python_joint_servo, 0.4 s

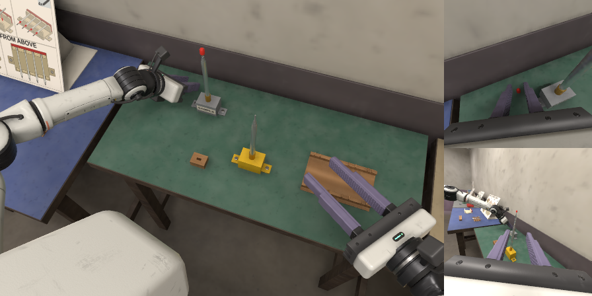R joints 108 95 -95 132 129 -24 -31, 454 -195 256, 64 75 -18, 76 -64 0, 45. L joints 100 32 -118 68 -93 31 -153, 749 194 25, 67 -22 -71, -31 -95 0, 32. Torso joints 204. Camera 174 -123 797, 45 18 -87, 31 -95 -4
right.servo_j([1.887, 1.657, -1.663, 2.296, 2.243, -0.422, -0.547])
right.gripper.move(0.045)
left.servo_j([1.752, 0.550, -2.051, 1.194, -1.621, 0.535, -2.663])
left.gripper.move(0.032)
torso.move(0.204)

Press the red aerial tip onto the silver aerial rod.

right.servo_j([1.887, 1.657, -1.663, 2.296, 2.244, -0.422, -0.548])
left.servo_j([1.746, 0.547, -2.050, 1.186, -1.620, 0.531, -2.667])
left.gripper.move(0.029)
